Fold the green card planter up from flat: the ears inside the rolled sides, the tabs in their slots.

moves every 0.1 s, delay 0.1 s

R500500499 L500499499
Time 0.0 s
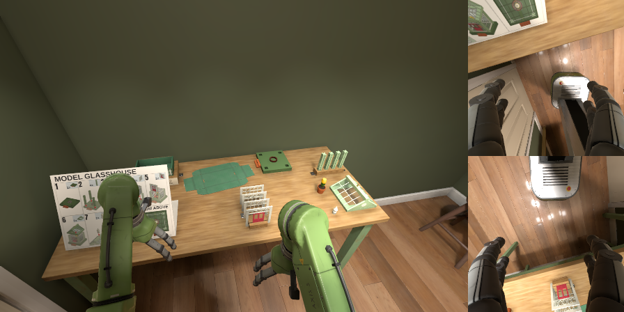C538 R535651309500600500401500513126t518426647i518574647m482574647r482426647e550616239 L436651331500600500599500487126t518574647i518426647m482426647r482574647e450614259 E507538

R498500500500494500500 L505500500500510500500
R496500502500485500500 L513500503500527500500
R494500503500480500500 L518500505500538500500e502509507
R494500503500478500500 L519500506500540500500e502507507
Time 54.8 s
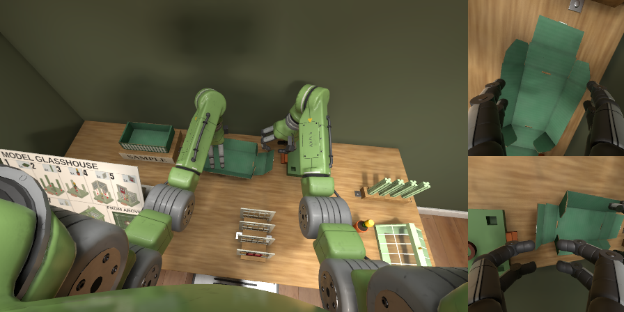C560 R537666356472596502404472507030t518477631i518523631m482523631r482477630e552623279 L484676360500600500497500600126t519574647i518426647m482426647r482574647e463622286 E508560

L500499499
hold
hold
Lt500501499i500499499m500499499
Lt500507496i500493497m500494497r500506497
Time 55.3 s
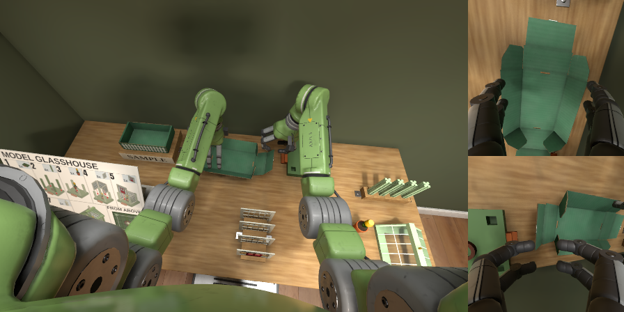C560 R537666356472596502404472507030t518477631i518523631m482523631r482477630e552623279 L484676360500600500507500600126t519574647i518426647m482426647r482574647e463622286 E508560

Lt500516490i500484491m500484491r500516491
Lt500522485i500477486m500477486r500524486
Lt500521484i500478485m500478485r500522485
Lt500512489
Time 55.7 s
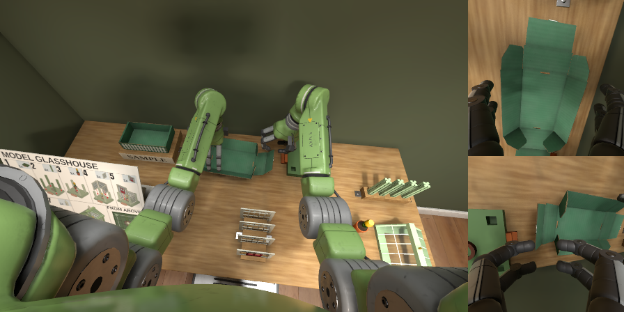C560 R537666356472596502404472507030t518477631i518523631m482523631r482477630e552623279 L484676360500600500507500600126t519593634i518408637m482408636r482594636e463622286 E508560

Lt500504495
hold
L500499499
Rt500499501i500501501m500501501r500499502
Rt500492508i500508508m500508508r500492509
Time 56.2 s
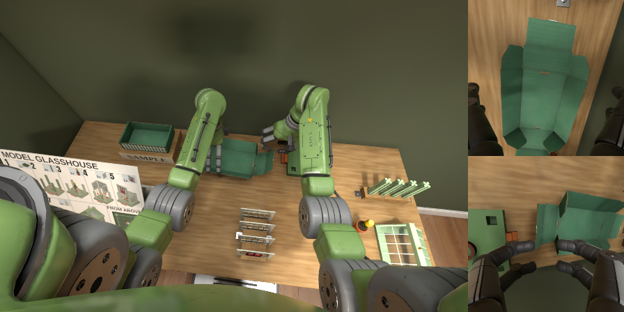C560 R537666356472596502404472507030t518477631i518523631m482523631r482477630e552623279 L484675360500600500507500600126t519600628i518398629m482398629r482602629e463622286 E508560

Rt500477515i500525516m500525516r500475516
Rt500461515i500538515m500538515r500462515
Rt500463508i500540507m500540507r500460507
Rt500476501
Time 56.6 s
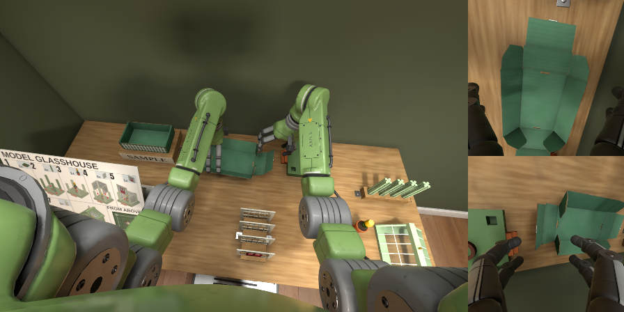C560 R537666356472596502404472507094t518445648i518555648m482555648r482445648e552623279 L484675360500600500507500600126t519600628i518398629m482398629r482602629e463622286 E508560

Rt500487498i500512498m500512498r500488498
hold
hold
R507501496501501500500t500507500i500497500m500497500r500503500 L502505496500505500500
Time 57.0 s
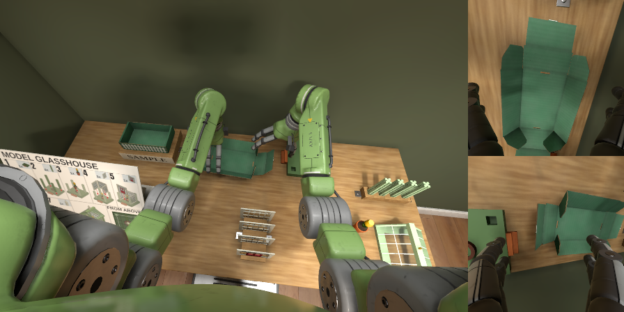C560 R537666356472596502404472507126t518426647i518574647m482573647r482426647e552623279 L484675360500600500507500600126t519600628i518398629m482398629r482602629e463622286 E508560

R514503494501503500500t500513500i500491500m500491500r500509500 L503511493500509500500
R517503494500504500500t500512500i500488500m500489500r500511500 L503516494500508500500
R517504494500504500500t500508499i500489499m500490499r500511499 L501518497500506500500
R518505494500505500500t500505500i500489500m500490500r500510500 L500518499
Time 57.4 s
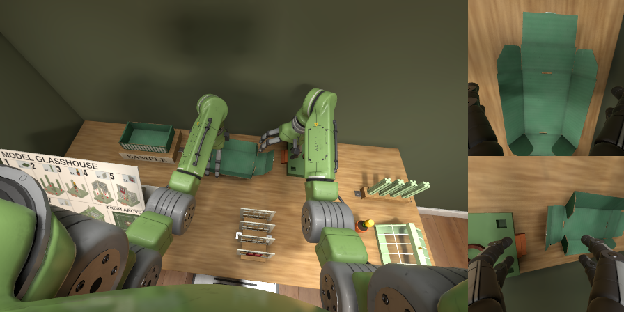C560 R543667354472596503405472511108t518439647i518563647m482563647r482437647e554624277 L485681359500600500517500599126t519600628i518398629m482398629r482602629e463624285 E508560

R518506493500505499500t500504500i500489500m500489500r500511500 L500515500
R515509493500504499500t500505500i500488500m500488500r500512500 L500510499
R511510495500503500500t500506500i500488500m500489500r500511500 L499505498
R507506497t500507500i500488500m500489500r500511500 L500501499
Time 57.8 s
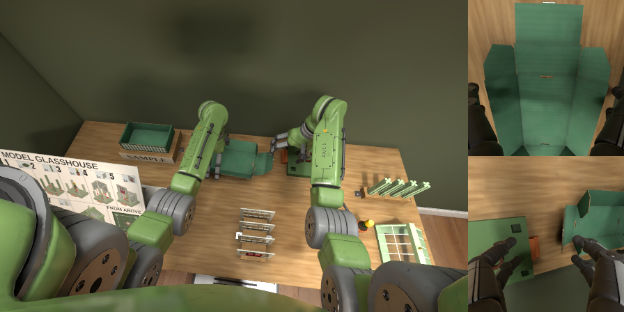C560 R550671352473596505405472517087t518446647i518549647m482550647r482451647e556626274 L485687358500600500519500598126t519600628i518398629m482398629r482602629e463626284 E508560

Rt500508500i500488500m500489500r500512500 L500500499
Rt500508500i500488500m500488500r500512500
Rt500509500i500488500m500488500r500512500
Rt500509500i500488500m500488500r500512500
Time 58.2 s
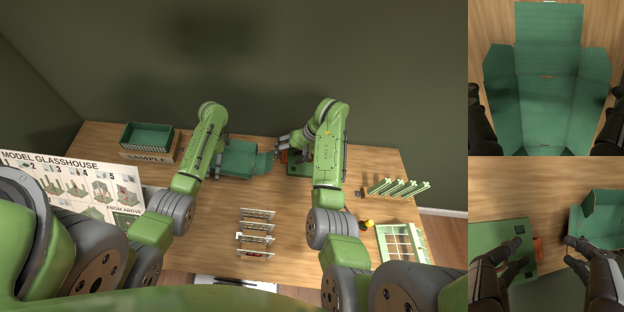C560 R551672351473596505406472518063t518456647i518534647m482536647r482464647e557627273 L485687358500600500518500598126t519600628i518398629m482398629r482602629e463626284 E508560

Rt500510500i500489500m500488500r500512500
R500498499t500512500i500495500m500494500r500506500
R500498498t500512500i500496500m500495500r500505500
Rt500505500
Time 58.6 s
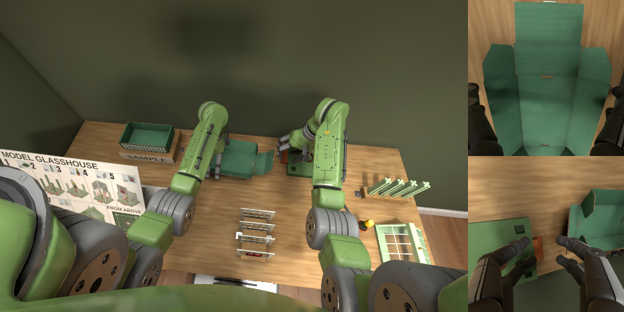C560 R551672351473596505406472518039t518469647i518524647m482525647r482476647e557627273 L485687358500600500518500598126t519600628i518398629m482398629r482602629e463626284 E508560

Rt500506498i500487496m500487496r500513496
R499499499t500503500i500499500m500499500r500501500
Rt500504499i500496499m500496499r500504499
R500503499500500499500t500500501i500506502m500505502r500495502 Lt500493506i500507504m500506504r500494504
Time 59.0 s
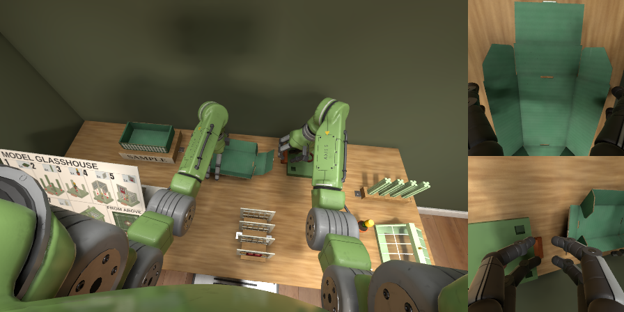C560 R551672351473596505406472518025t518476646i518517646m482518646r482482646e557627273 L485687358500600500518500598126t519600628i518398629m482398629r482602629e463626284 E508560

R501510499t500501501i500504501r500496501 L500500499t500488511i500513508m500512508r500488508
R500514499500500499500 Lt500488510i500512507m500513508r500488507
R497513499m500502500 Lt500488509i500511507m500511507r500489507
R495510500500500499500 L499500499t500498501i500501501m500501500r500501499
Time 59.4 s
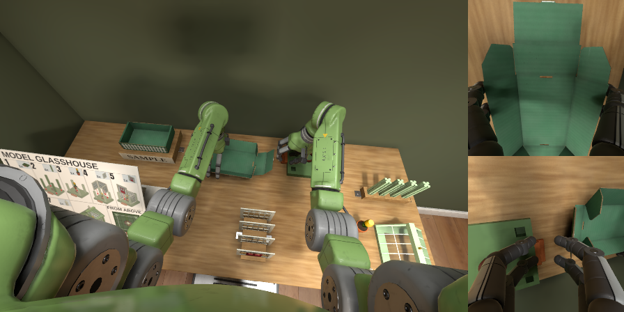C560 R551676351474596505405473518028t518477647i518521647m482521647r482479647e556628273 L485687359500600500518500598126t519590637i518408635m482408635r482591636e463626284 E508560

R494507502 L499500499t500496501i500508504m500506504r500497502
R493505504500499501500 L500499501500499500500t500493502i500515507m500513507r500489506
R491502506501499503500 L500497502t500491504i500516508m500515508r500486508
R488499508501499505500 L501497502500498500500t500489506i500516507m500517507r500482507
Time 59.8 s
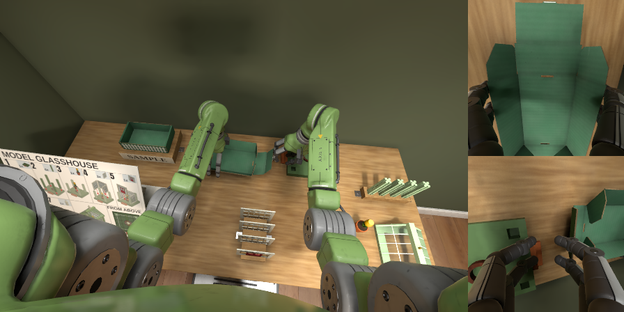C560 R549679353473596505405473517028t518478647i518521647m482522647r482478647e556628273 L485686359500600500518500598126t519582640i518417640m482415640r482586639e463626285 E508560

R484495509501498506500i500501500 L500497502500498500500t500491505i500513505r500487505
R480492510501498505500 L500499502500498500500t500492504i500509504m500509504
R477491511501498502500 L500499502500498500500t500487506i500512506m500512506r500488506
R481492508500498501500 Lt500487505i500513506m500514506r500487506
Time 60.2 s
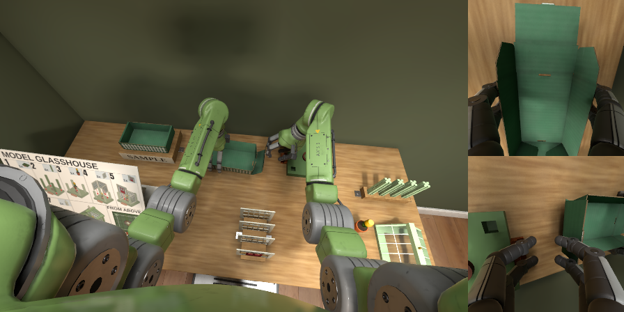C560 R541677357466594505407466514029t518478647i518522647m482522647r482478647e555627277 L485685360500600500515500599126t519572646i518429645m482428645r482572645e463625286 E508560

R490495503500499500500 L500500500500499500500t500488503i500514505m500515505r500485505
Lt500489501i500514504m500515504r500485504
L500501500501499500500t500490500i500514502m500514503r500487503
Lt500491500i500513501m500514502r500488502
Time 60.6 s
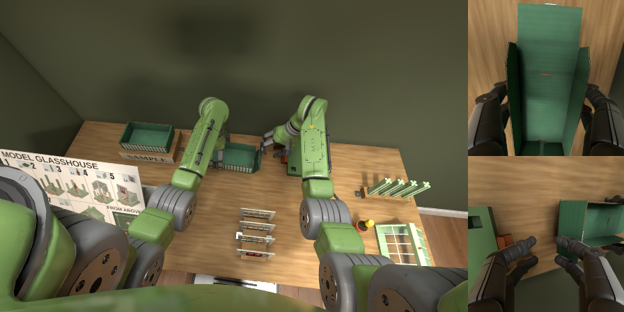C560 R537676359466594504407466513029t518478647i518522647m482522647r482478647e554626279 L486685361500600500514500599100t519558650i518442651m482441650r482557651e464625287 E508560

Li500513500m500513501r500489501
L500501499500500500500t500492500i500512501r500489501
Lt500494500i500508501m500509501r500492501
Lt500498500i500502500m500503500r500498500
R497499499 L500500499t500499500i500501500m500502500r500499500
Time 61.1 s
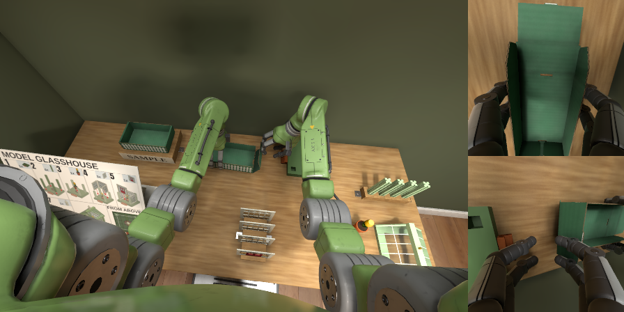C560 R537676359466594505407466513029t518478647i518522647m482522647r482478647e554626279 L486685361500600500514500599099t519557648i518442650m482441650r482556651e464625287 E508560

R491498500500501500500 Lt500500501i500501500m500501500r500499500
R486497500500502500500 Lt500501501i500500501m500500501r500500501
R485496500500502500500 Lt500501500i500499501m500499501r500501501
R489497499 Lt500502500i500499501m500499501r500502501
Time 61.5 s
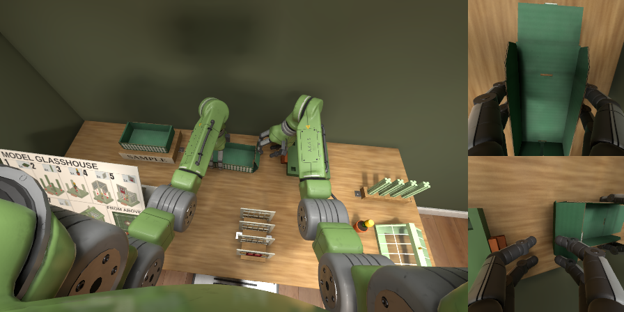C560 R533675359466594505407466515029t518478647i518522647m482522647r482478647e552626279 L485685361500600500514500599103t519559649i518440650m482439650r482558651e464625286 E508560

R494498499501501500500 Lt500502500i500498501m500498501r500502500
Lt500503500i500498501m500498501r500503500
hold
Lr500501500
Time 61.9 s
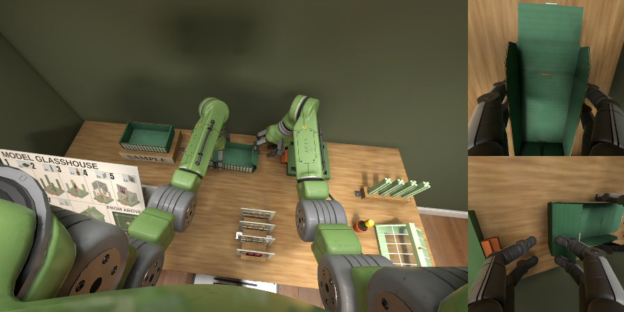C560 R531675359466594506407466516029t518478647i518522647m482522647r482478647e551626279 L486685361500600500514500599110t519562649i518437651m482435650r482562651e464625286 E508560

Li500501500r500499500
R495500500501500499500 Lt500509499i500492496m500493496r500509495
R485499502503501498500 Lt500510499i500487494m500488494r500515493
R480500502508503496500 Lt500507498i500487494m500486493r500518491
